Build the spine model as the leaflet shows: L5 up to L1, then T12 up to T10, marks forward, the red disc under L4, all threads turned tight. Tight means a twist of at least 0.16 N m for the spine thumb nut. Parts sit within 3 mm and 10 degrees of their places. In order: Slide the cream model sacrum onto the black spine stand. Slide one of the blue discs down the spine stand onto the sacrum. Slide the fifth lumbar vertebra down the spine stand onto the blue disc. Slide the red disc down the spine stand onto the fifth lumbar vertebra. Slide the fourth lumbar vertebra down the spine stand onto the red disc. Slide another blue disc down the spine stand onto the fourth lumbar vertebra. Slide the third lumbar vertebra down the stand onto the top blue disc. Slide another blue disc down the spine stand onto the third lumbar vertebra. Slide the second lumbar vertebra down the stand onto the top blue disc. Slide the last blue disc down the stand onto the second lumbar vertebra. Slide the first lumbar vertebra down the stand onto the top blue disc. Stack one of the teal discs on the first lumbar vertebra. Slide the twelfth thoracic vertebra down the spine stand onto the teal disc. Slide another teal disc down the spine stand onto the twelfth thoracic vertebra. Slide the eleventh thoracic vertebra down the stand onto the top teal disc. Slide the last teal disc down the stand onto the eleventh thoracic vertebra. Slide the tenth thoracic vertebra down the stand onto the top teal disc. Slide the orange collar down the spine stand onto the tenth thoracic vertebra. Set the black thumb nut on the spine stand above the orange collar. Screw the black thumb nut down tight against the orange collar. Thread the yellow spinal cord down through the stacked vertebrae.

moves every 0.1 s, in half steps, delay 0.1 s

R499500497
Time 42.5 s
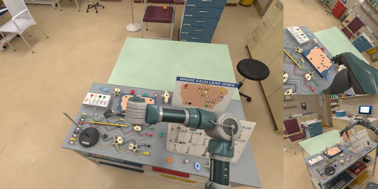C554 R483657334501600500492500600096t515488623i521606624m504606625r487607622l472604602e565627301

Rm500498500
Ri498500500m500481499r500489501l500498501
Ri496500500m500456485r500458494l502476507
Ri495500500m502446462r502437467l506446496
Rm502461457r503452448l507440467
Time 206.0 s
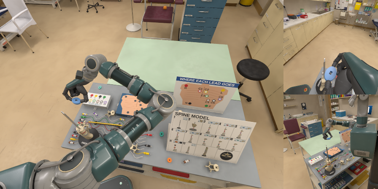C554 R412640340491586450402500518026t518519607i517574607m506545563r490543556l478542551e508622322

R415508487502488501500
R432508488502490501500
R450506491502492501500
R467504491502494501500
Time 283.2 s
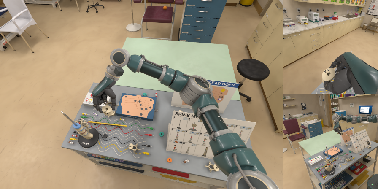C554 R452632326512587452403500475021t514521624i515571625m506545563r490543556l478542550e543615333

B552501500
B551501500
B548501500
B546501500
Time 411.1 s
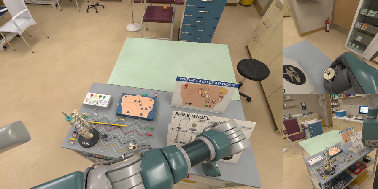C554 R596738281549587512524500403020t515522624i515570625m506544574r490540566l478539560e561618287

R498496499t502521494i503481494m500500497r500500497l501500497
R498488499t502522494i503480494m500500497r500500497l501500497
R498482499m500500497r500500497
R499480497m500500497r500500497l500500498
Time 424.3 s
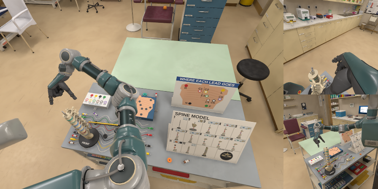C554 R393647349512587452403500476070t515489623i515605624m507543574r490540566l479539559e474627336

hold
R512498498502502501500t500510502i500495502
R527498502506504502500t500516502i500489502
R551496508510510502500t500515498i500489501e564502502
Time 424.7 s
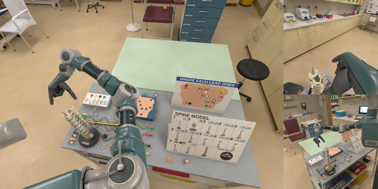C554 R394647349512587453403500476064t515494624i515602625m507543574r490540566l479539559e475627336

R571494511514514502500t500510494i500489497
R597492515520518504500t500509488i499489491
R615492520523522503500t501510485i500487484
R625490522525526502500t501507495i500495496
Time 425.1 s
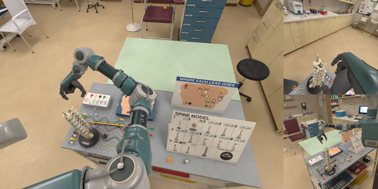C554 R414646353504593464401500489035t516513613i515582616m507543574r490540566l479539559e499628334

R627492523526526500500t500506499i501493496m500500498r500500498l500500498
R629492522526524500500t500501496i501498494m499500500r500500501l501500500
R628494524527524498500t499502498i500498499m500500499r500499500
R628496524527526498500t500506497i500495500m500500497r500500498l500500498e619472434
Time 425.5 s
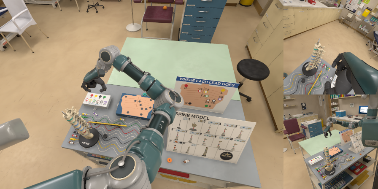C554 R437644359499598480400500505028t516517609i516577610m506543574r490540566l479539559e519628328

R628498524527526496500t500498499i500502499m500500501r500500501l500500501
R629498522526526493500t500502499i500498497m500501500r500501500l500500499
R627498521526524493500t500505499i501495497m500500498r500501498l500501498
R627498523525522493500t500498500i500502500m500500501r500500501l500500501
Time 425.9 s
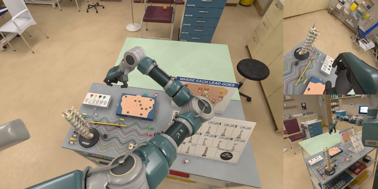C554 R463644365500600499403500523025t516519608i516575610m506544573r490540565l479539558e543621313

R626498525523522492500t501497499i500503499l500500502
R626500525518520492500t500495499i499505498r500500502
R628500526516516493500i500502498
R628498526513512494500t500498500
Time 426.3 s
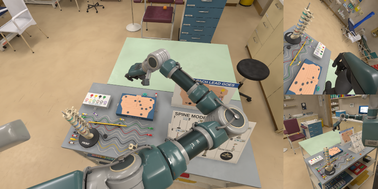C554 R490644371505599513407500537028t516517607i516577608m506543574r490540566l479539559e558609296

R628498526511512494500
R628500526511510494500
R628502526509510495500
R628506526506508496500
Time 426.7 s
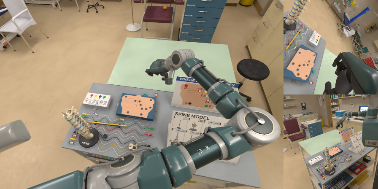C554 R517644377510597521410500544030t516516607i516578607m506543574r490540566l479540559e564594285

R627510527505506498500
R627514527
R626518525503502497500
R622520523
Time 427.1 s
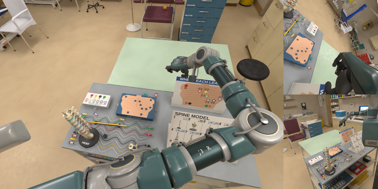C554 R543647384511597523412499547030t516516607i516578607m506543574r490541566l479540559e564592283

R616520523
R599516521
R580514515
R555510507498500499500
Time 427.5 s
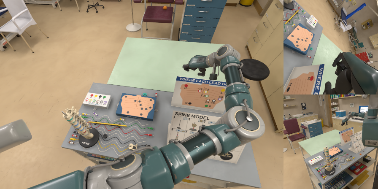C554 R566650390512596524412499547030t516516607i516578607m506543574r490541566l479540559e562602290

R533506503
R513502499
hold
hold
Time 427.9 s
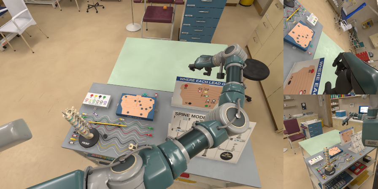C554 R573652391512597523412499547030t516516607i516578607m506543574r490541566l479540559e558608297

hold
R498498495
B501501501
B505507510
B514519527
